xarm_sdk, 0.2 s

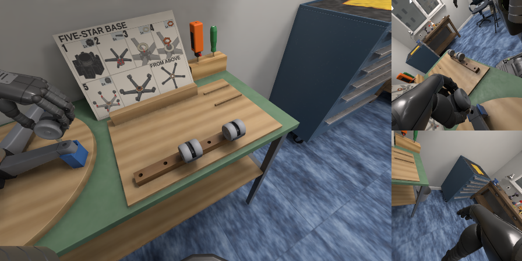R 326 -360 255, 1 0 -100, 100 0 1, 96, tips 15 -12 123, 21 106 124, 4 106 125, -13 107 122, -28 104 102. L 279 457 174, 0 0 -100, -52 85 0, 48, tips 15 -15 124, 21 -77 125, 4 -77 125, -13 -75 122, -28 -85 110. Base. Head 22 39. Camera 158 32 432, 60 29 -74, 37 -93 -6
right.set_servo_cartesian([326.0, -360.0, 254.9, 179.7, 0.0, 89.9])
right.set_gripper_position(850)
right.move_thumb(15.0, -12.0, 123.1)
right.move_index(21.1, 105.7, 124.2)
right.move_middle(4.0, 106.3, 125.3)
right.move_ring(-12.5, 106.7, 121.6)
right.move_little(-28.1, 104.4, 102.2)
left.set_servo_cartesian([278.7, 457.2, 174.5, -179.7, 0.2, -148.5])
left.set_gripper_position(421)
left.move_thumb(14.6, -14.8, 124.4)
left.move_index(21.1, -77.4, 125.3)
left.move_middle(4.4, -77.4, 125.4)
left.move_ring(-12.6, -75.3, 121.7)
left.move_little(-27.8, -84.8, 109.6)
base.move(0.0, 0.0, 0.0)
head.move(21.8, 38.7)

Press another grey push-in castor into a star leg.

right.set_servo_cartesian([325.9, -359.9, 254.9, 179.6, 0.0, 89.9])
left.set_servo_cartesian([279.3, 456.6, 172.2, -180.2, 0.0, -148.7])
left.set_gripper_position(292)
left.move_thumb(15.7, -54.7, 112.4)
left.move_index(20.7, -54.8, 120.3)
left.move_middle(4.1, -63.8, 122.2)
left.move_ring(-12.6, -69.3, 120.7)
left.move_little(-27.8, -84.9, 109.6)
